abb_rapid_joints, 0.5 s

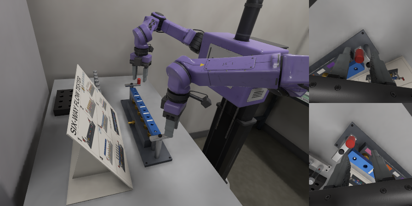R joints 117 56 70 118 -45 -102 43, 440 -201 167, 1 1 -100, -74 68 0, 44. L joints 127 44 53 112 -44 -86 31, 464 178 145, 0 0 -100, 76 64 0, 41. Torso joints 758. Base. Camera 749 561 534, -40 -75 -53, -90 42 10
T_ROB_R: MoveAbsJ [116.5,56.3,69.6,118.0,-44.7,-102.0,43.0], vmax, fine, tool0;
T_ROB_R: g_MoveTo 43.7;
T_ROB_L: MoveAbsJ [126.7,43.8,53.0,111.6,-43.6,-86.4,31.3], vmax, fine, tool0;
T_ROB_L: g_MoveTo 40.5;
Set_torso [758.4];
Set_base [0.0,0.0,0.0];

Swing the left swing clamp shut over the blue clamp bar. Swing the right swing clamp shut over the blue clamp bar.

T_ROB_R: MoveAbsJ [116.2,62.5,65.9,121.2,-49.4,-100.3,46.3], vmax, fine, tool0;
T_ROB_L: MoveAbsJ [126.3,43.9,52.9,112.0,-44.5,-85.5,31.3], vmax, fine, tool0;
